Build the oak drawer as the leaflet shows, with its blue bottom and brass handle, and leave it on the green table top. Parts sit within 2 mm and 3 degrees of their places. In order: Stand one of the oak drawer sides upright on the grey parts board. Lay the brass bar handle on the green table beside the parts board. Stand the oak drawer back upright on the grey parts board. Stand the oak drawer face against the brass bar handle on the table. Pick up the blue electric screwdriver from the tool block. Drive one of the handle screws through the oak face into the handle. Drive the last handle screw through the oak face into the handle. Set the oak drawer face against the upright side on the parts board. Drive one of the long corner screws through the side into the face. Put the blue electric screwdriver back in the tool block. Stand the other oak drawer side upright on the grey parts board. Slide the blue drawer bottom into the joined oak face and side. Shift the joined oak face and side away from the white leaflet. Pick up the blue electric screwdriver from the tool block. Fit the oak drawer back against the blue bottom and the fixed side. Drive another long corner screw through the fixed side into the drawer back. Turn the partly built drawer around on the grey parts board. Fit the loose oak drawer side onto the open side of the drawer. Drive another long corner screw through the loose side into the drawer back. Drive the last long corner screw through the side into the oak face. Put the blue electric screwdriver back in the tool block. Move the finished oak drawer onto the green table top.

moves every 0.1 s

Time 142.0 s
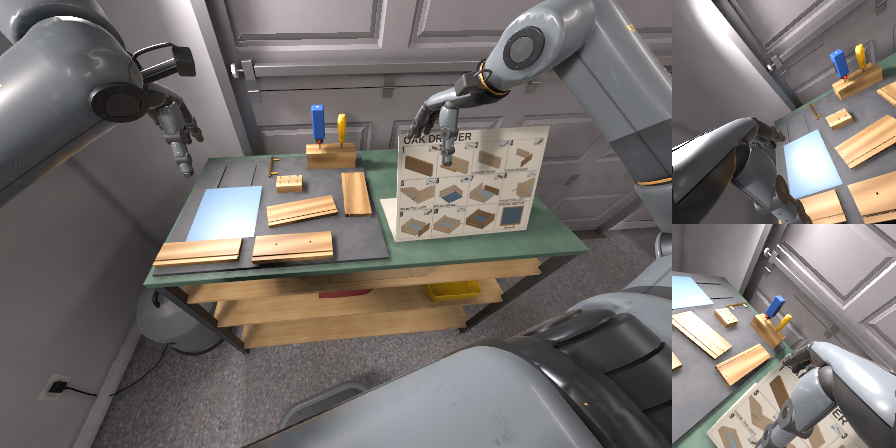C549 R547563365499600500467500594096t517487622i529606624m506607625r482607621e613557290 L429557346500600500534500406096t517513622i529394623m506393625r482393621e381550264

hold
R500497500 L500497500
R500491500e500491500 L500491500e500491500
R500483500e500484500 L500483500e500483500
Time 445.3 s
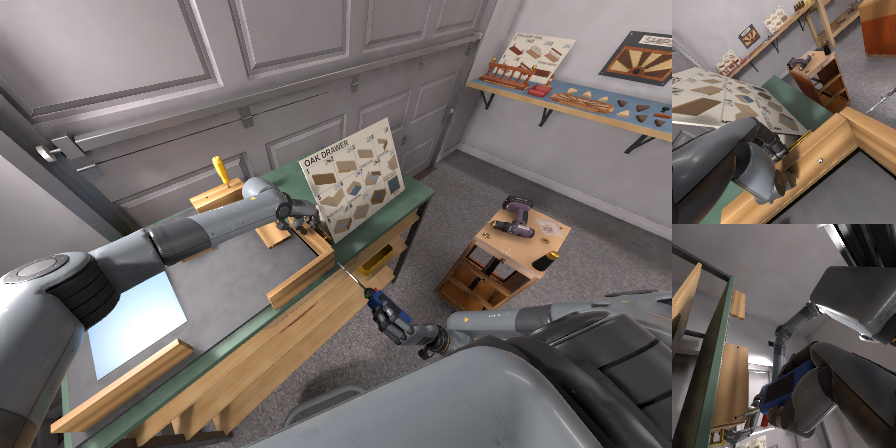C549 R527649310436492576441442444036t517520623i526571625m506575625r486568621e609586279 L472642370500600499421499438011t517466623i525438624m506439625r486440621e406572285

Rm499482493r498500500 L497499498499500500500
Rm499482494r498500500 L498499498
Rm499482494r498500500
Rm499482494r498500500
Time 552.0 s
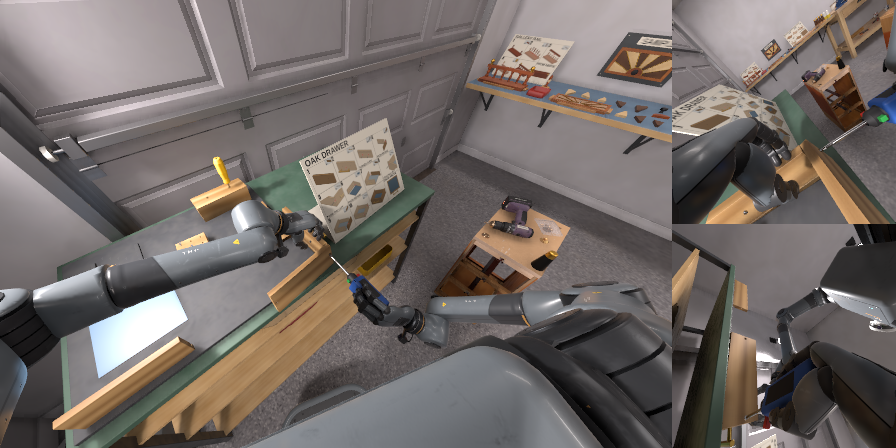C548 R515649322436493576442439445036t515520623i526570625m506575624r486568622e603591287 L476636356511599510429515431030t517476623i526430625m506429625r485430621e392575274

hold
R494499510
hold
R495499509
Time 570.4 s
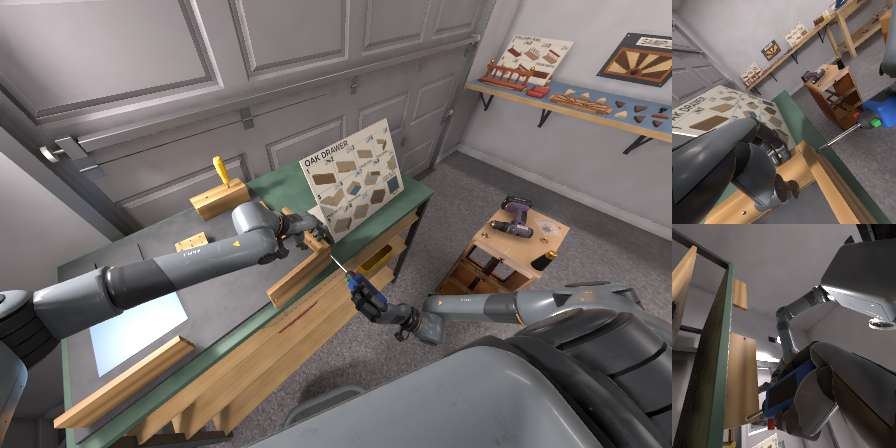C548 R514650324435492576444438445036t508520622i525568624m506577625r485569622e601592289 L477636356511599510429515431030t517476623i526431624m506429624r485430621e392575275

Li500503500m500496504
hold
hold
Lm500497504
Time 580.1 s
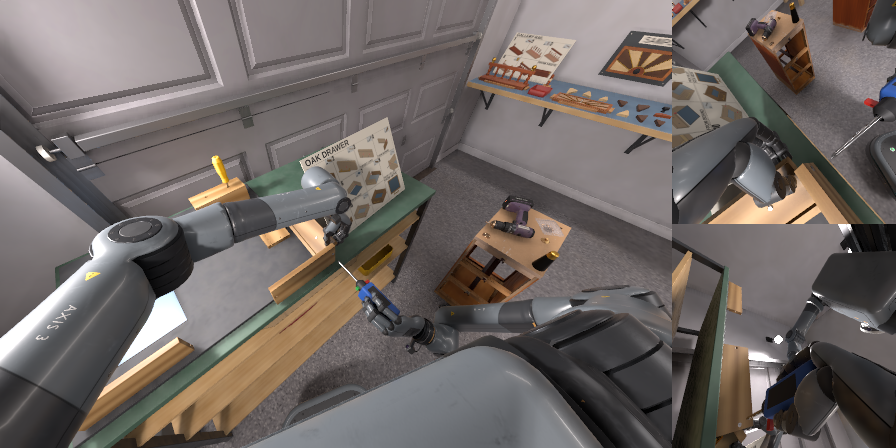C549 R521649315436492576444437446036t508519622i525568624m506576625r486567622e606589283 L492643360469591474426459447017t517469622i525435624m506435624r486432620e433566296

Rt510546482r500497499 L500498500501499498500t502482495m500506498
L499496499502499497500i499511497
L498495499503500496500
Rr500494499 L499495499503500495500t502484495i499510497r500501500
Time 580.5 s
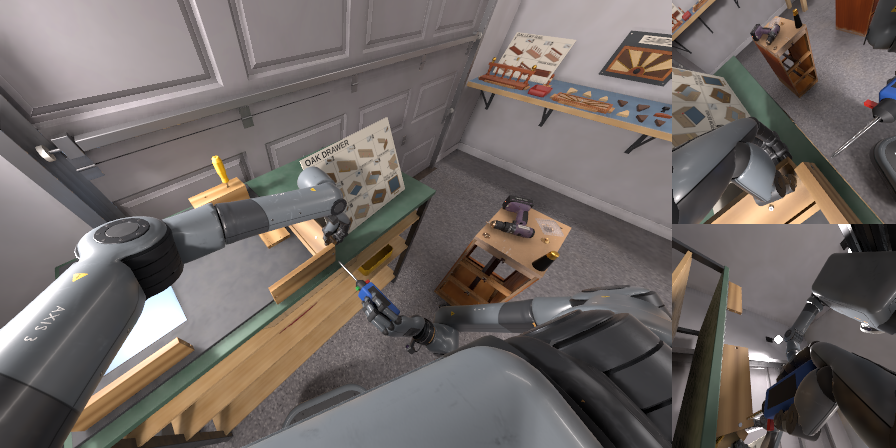C549 R521649315436492576444437446036t508520622i525568624m506576625r486567622e606589283 L492642360472593476425463445016t517468623i525435625m506435625r486433620e429566295

L499494499503499495500t501487496i499509497m500505498
L498495498504499495500t501489497i499508498m500504499
Rr500498499 L497495498504499494500t501491497i500507498
L497495498504498493500
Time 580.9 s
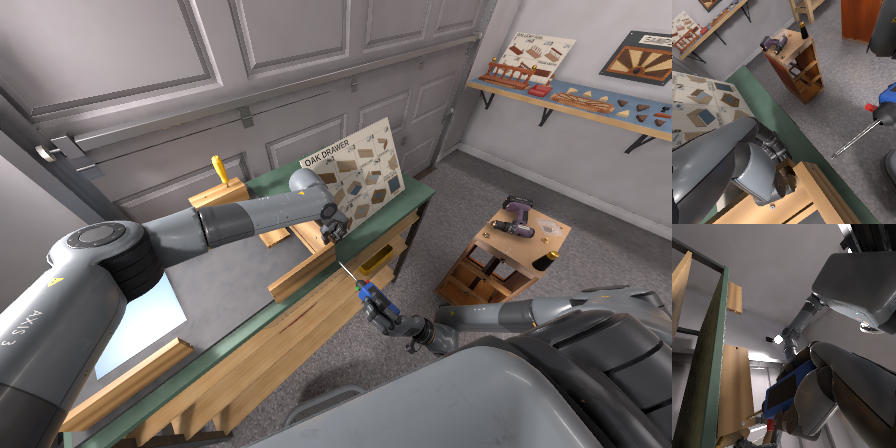C549 R521649315436492576444437446036t508519622i525568624m506576625r486567622e606589283 L491640359481596481423473442015t517467623i525436624m506436625r486433620e423566293

L497495498505498493500t501492498i500506499m500504499
Rr500494498 L497496498505499493500i500507499
L497496498504499494500t501490498i499508498m500504499
L497497498504499494500t503480493i499514495m500507497r500502500
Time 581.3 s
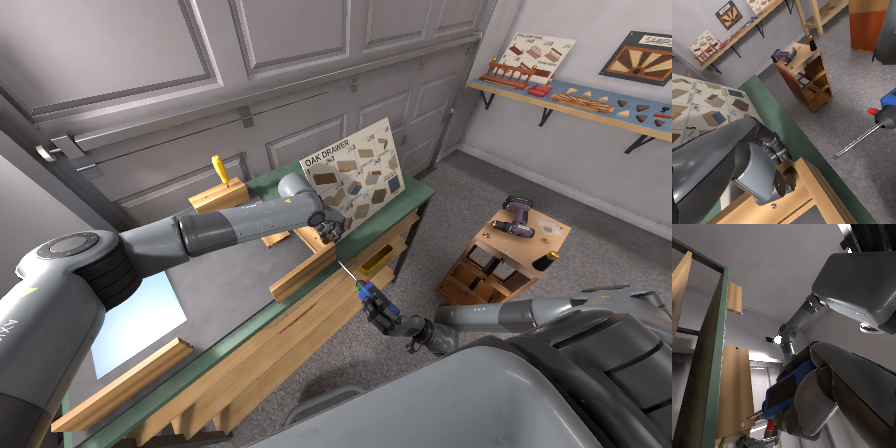C549 R521649315436492576444437446036t507519622i525568624m506576625r486567621e606589283 L491639359490599487422484439014t517467623i525436625m506436625r486433620e415567290

L498497498504499494500t503476491i499516494m500508497
L497498498503499494500m500509497r500502500
L497498497503499495500t503479492i499515495m500508497r500502500
L496498497504499495500t502480493i499514495m500507497
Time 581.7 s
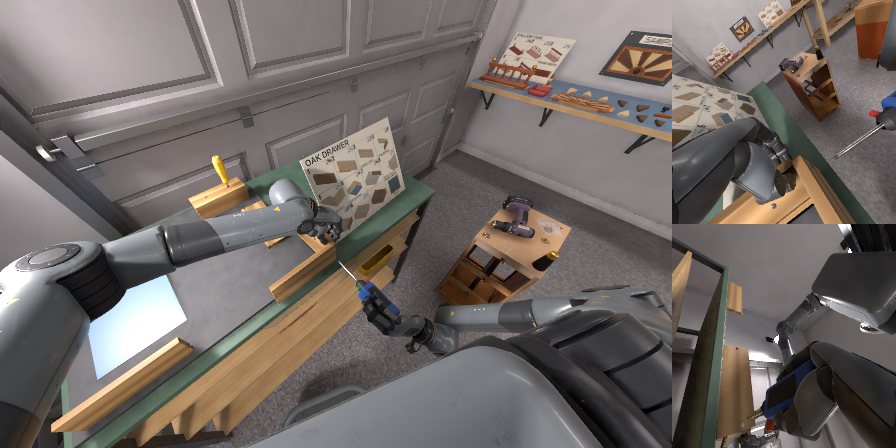C549 R521649315436492576444437446036t507519622i525568624m506576625r486567621e606589283 L490639358498600492423494437013t517467623i525437625m506437625r486436620e410569287

L496499496504499494500t502482494i499513496m500506498e487502492
L496499497504499494500t502483494i499512496
L496500497504499494500t503480493i499514496r500502500
L496501496503499494500t505467484i498522491m500511495r500504499
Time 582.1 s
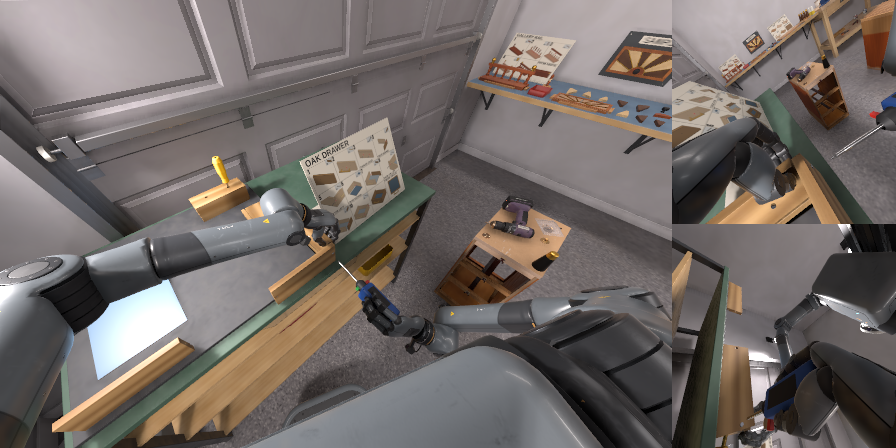C549 R521649315436492576444437446036t507519622i525568624m506576625r486567621e606590283 L488639357507600498424504436013t517467623i525437625m506437625r486436620e404572283

L495501497503499495500t506458477i498527488m500514494r500505499
L496501498503500496500t506458476i498527487r500505498
L497501498502500497500t507458476i498528487m500514494
L499501498501500498500
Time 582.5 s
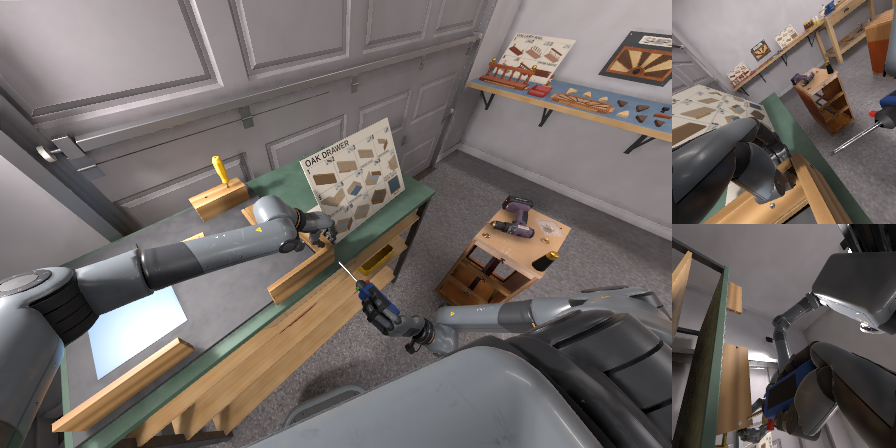C549 R521649315436492576444437446036t507519622i525568624m506576625r486567621e606590283 L487640356512599501424510435012t517466623i525437625m506438624r486438620e401574280

L500499499r500504499
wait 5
Rr500495499
hold
hold
L500500499
L500502500
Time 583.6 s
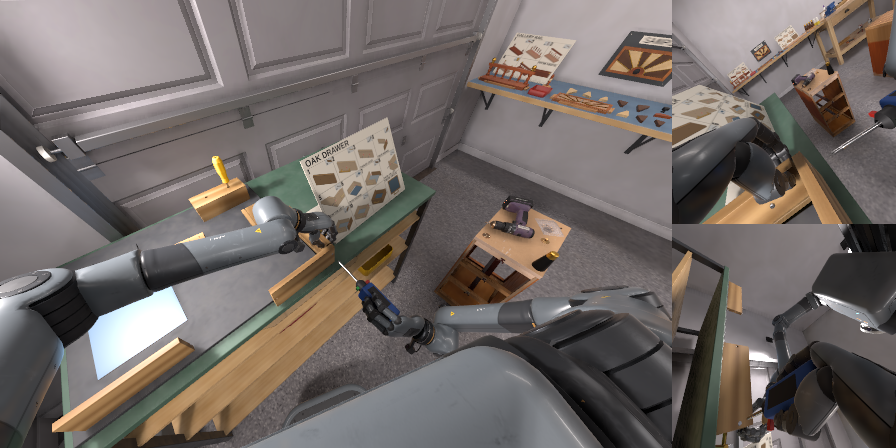C549 R521649315436492576444437446036t507519622i525568624m506576625r486567621e606590283 L487640356513599502424511435012t517466623i525437625m506438624r486438620e401575280

L500504500
L499506499
L500499499
hold
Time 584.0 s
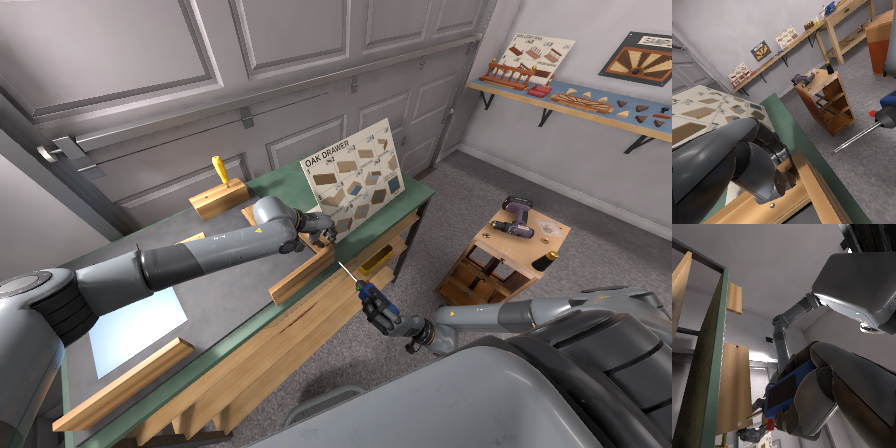C549 R521649315436492576444437446036t507519622i525568624m506576625r486567621e606590283 L487640356512599502424511435012t517466623i525437625m506438624r486438620e401575280

hold
hold
hold
hold
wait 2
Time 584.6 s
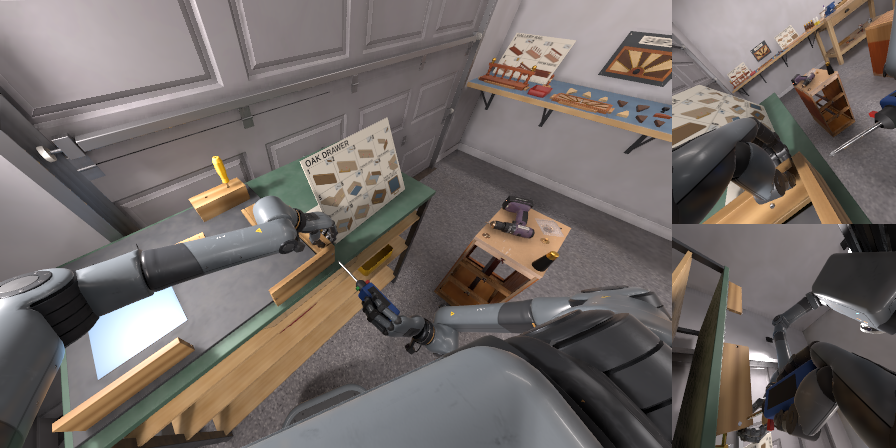C549 R521649315436492576444437446036t507519622i525568624m506576625r486567621e606590283 L487640356512599502424511435012t517466623i525437625m506438624r486438620e401575280

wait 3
L499500499
L499501499m500513495r500505498
L498502498501500498500
L497502497502500497500
L496502497502500497500
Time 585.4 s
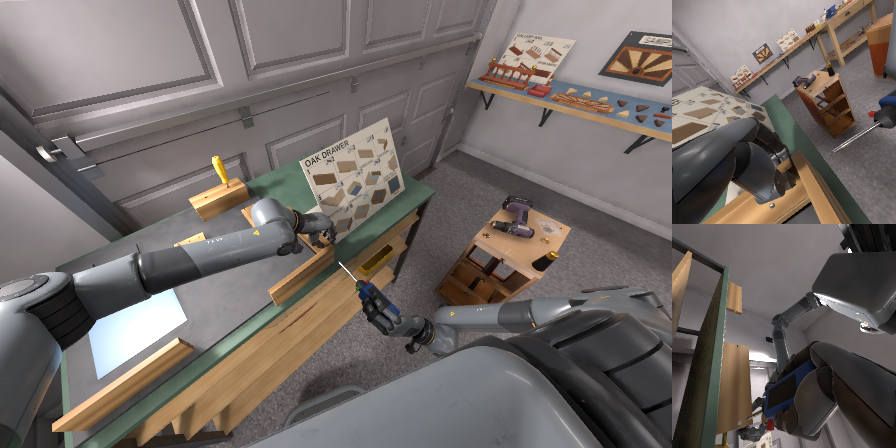C549 R521649315436492576444437446036t507519622i525568624m506576625r486567621e605590283 L487640356515599503425513436011t517466623i525437625m506438624r486438620e400576279

L497502497502500498500
L497502497502500498500
L497502497
L497502498500500499500
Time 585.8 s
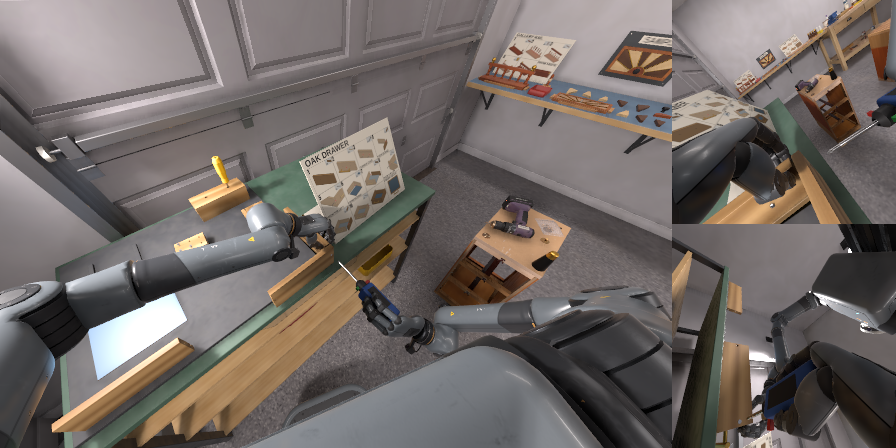C549 R521649315436492576444437446036t507519622i525568624m506576625r486567621e605590283 L486640355518598506425518436011t517466623i525437625m506438624r486438620e398577276

hold
hold
hold
hold
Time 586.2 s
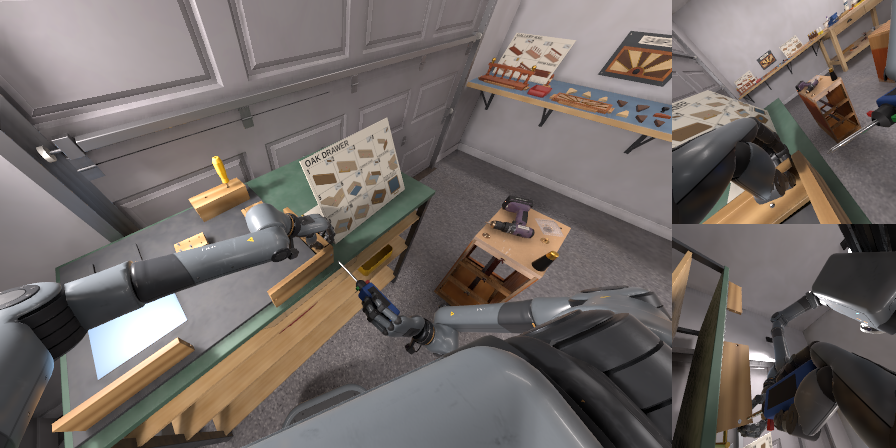C549 R521649315436492576444437446036t507519622i525568624m506576625r486567621e605590283 L486640355518598507425518436011t517466623i525437625m506438624r486438620e397577276

hold
hold
hold
hold
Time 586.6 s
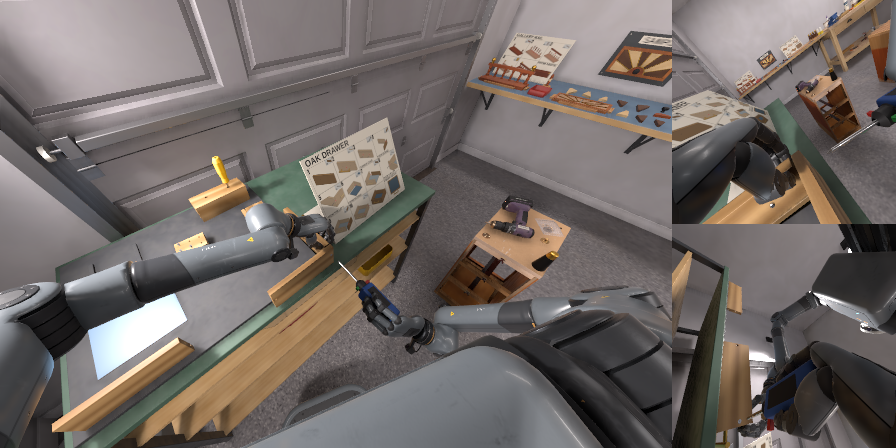C549 R521649315436492576444437446036t507519622i525568624m506576625r486567621e605590283 L486640355518598507425518436011t517466623i525437625m506438624r486438620e397577276

R499499502
R498499504500499500500
R497500507500497500500
R497500509500497499500
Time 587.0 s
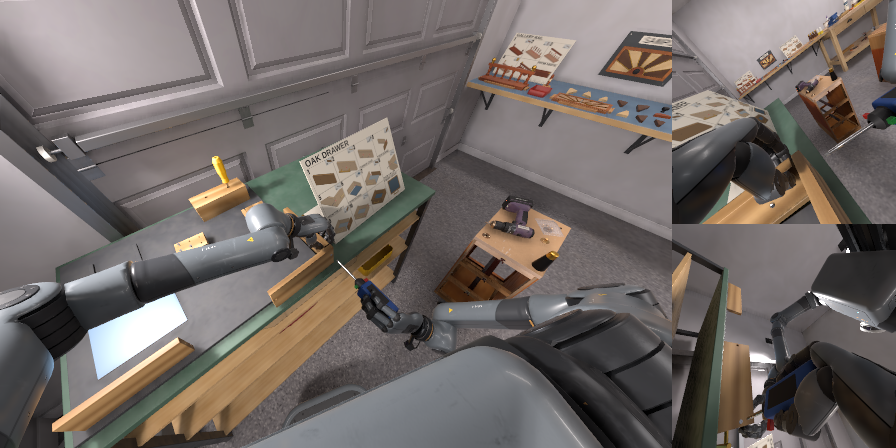C549 R520649317435492575445437445036t507519622i525568624m506576625r486567621e605590284 L486640355518598507425518436011t517466623i525437625m506438624r486438620e397577276

R497500510500497499500
R497500509499497500500
R497499508499497500500
R498499505
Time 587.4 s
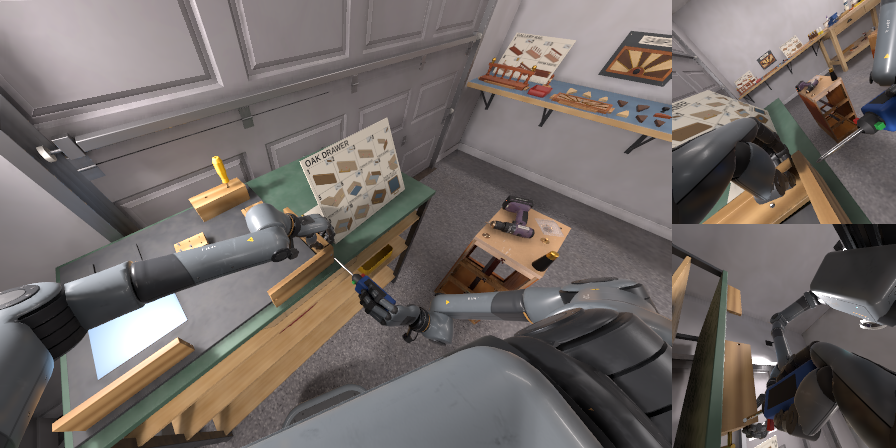C549 R519650321431493572448437443036t507519622i525568624m506576625r486567621e604590287 L486640355518598506425518436011t517466623i525437625m506438624r486438620e397577276

R499500502
hold
R499499500
hold
Li498529486
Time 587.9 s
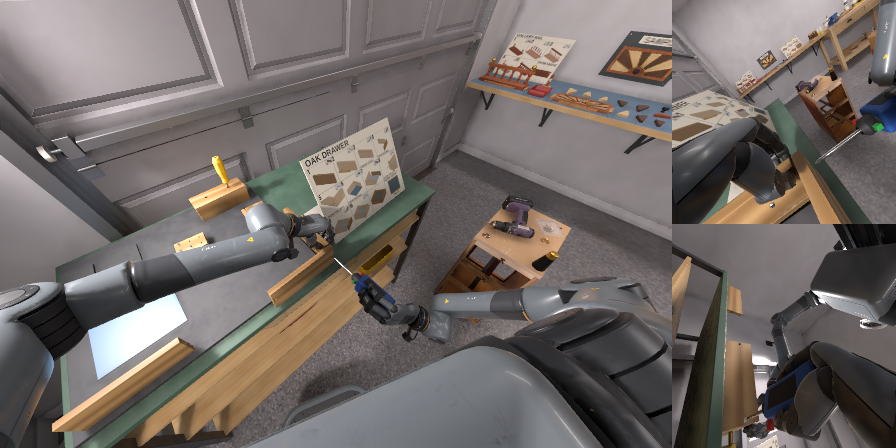C549 R519650321431493572447437443036t507519622i525568624m506576625r486567621e603590287 L486640355518598506425518436011t517466623i525437625m506438624r486438620e397577276

hold
hold
hold
R499499499
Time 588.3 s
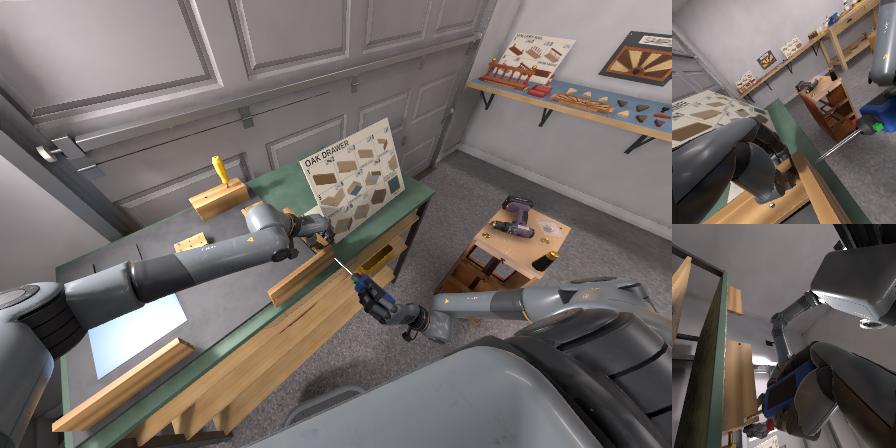C549 R519650321431493572447437443036t507519622i525568624m506576625r486567621e603590287 L486640355518598506425518436011t517466623i525437625m506438624r486438620e397577276

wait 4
Rt511546481m500482494r500496500
hold
hold
Rr500501500
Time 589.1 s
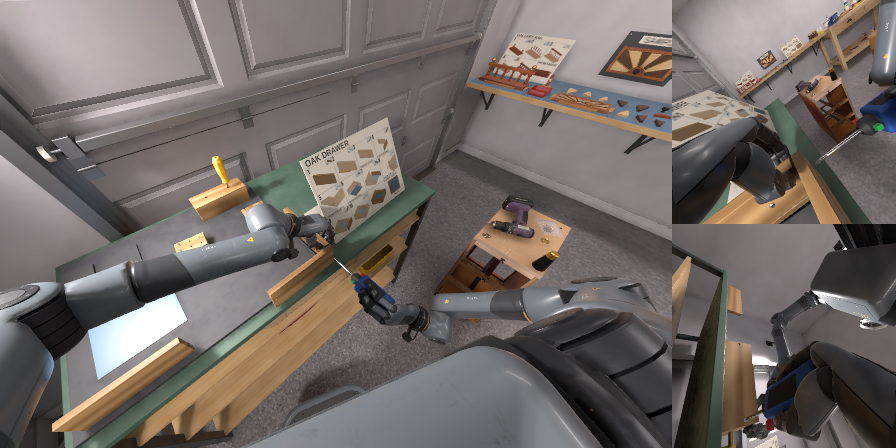C549 R518650321431493572447437443036t507519622i525568624m506576625r486567622e603590287 L486640355518598506425518436011t517466623i525437625m506438624r486438620e397577276

R499499501 Lm500512496
R498499502
R497499503r500495499
R497499503
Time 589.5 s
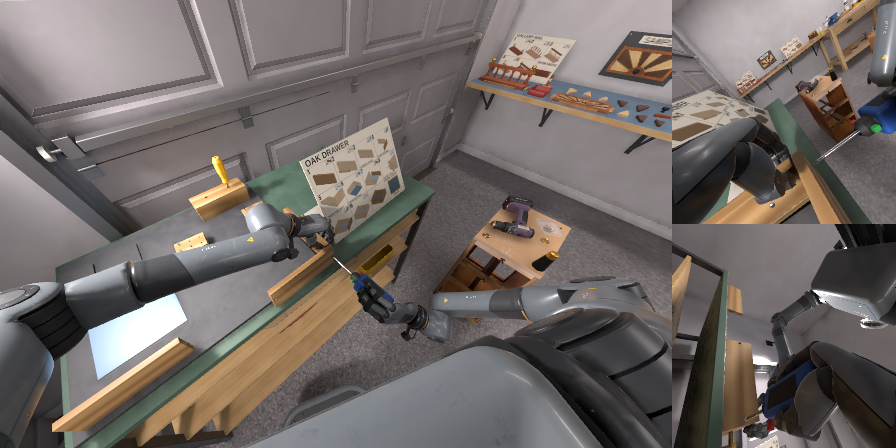C549 R518649322431493572447437443036t507520622i525568624m506576625r486568622e603590287 L486640355518598506425518436011t517466623i525437625m506438625r486438620e397577276

R497500502
R497500502r500498500
R497499502
hold
